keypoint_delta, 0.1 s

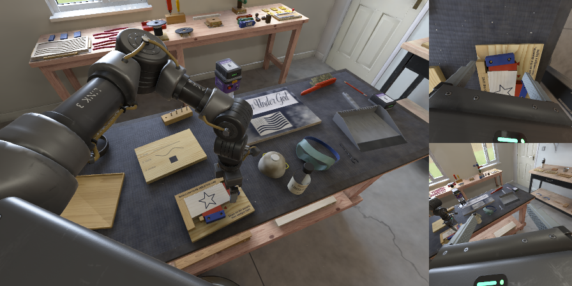R 508 171 -94, 14 29 95, 99 -7 -13, 110. L 47 609 330, 2 100 -1, 20 -2 -98, 103. Base. Head 20 50. Camera 670, 0 77 64, 100 0 0

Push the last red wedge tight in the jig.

R500499500 L506500508509502505484499499 B500500500
